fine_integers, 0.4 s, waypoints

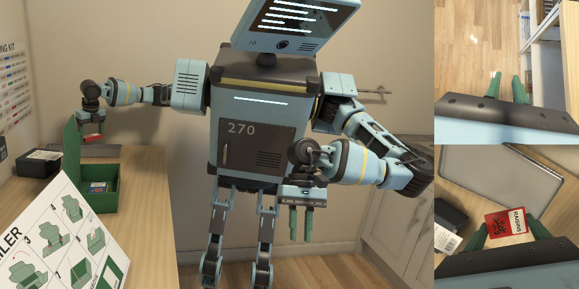R -40 -701 113, -8 -9 -99, -85 52 2, 79. L 471 140 141, 50 7 -86, 14 -99 0, 24. Base. Camera 1122 -11 599, -93 -11 -36, -15 98 9
-4019,-70108,11293,14821,-26451,563,7888,47081,13953,14099,-29857,-2153,-8147,2421,0,0,0

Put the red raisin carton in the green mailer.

7376,-59033,13627,20809,-22690,495,6441,47085,13961,14099,-29862,-2152,-8149,2421,-3,-8,3
